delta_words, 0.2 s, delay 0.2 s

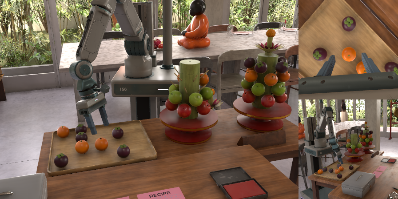R -199 487 968, 24 96 -12, -44 0 -90, 67. Base. Camera 590, -1 37 93, 100 2 0

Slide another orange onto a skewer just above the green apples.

R left 2 down 8 near 1 cw 1 B500500500
